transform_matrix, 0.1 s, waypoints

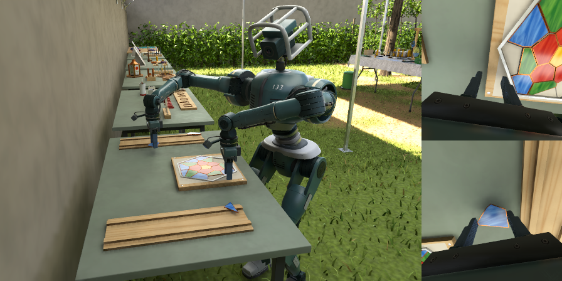R 437 -418 849, 0 0 -100, -41 -91 0, 64. L 421 72 849, 0 0 -100, -59 -80 0, 42. Base. Camera 1251 883 1400, -63 -70 -34, -74 68 -1
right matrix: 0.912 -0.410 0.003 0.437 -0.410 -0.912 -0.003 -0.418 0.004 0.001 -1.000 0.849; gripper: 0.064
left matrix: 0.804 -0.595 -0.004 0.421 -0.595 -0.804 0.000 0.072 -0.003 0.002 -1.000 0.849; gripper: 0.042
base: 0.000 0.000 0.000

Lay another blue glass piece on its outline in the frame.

right matrix: 0.995 -0.101 -0.002 0.405 -0.101 -0.995 0.004 -0.335 -0.003 -0.004 -1.000 0.849; gripper: 0.055
left matrix: 0.556 -0.831 -0.004 0.455 -0.831 -0.556 0.001 0.109 -0.003 0.003 -1.000 0.849
base: 0.000 0.000 0.001
